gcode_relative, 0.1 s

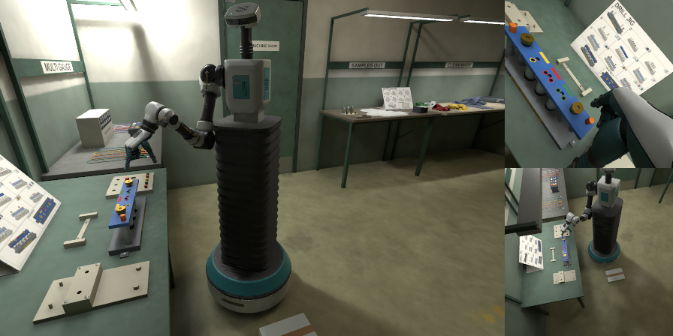R 498 -280 183, 0 0 -100, 87 -49 0, 70, tips 15 -13 123, 15 102 125, 6 44 75, -10 40 66, -22 39 59. Base. Camera 1257 470 555, -87 -31 -38, -33 94 0

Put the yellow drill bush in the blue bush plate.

G91 G1 X-3.0 Y-2.7 Z-2.3 A0.0 B0.0 C-0.7 S65.9
M100 (thumb) 0.0 6.1 0.8
M100 (index) -0.7 -5.0 1.2
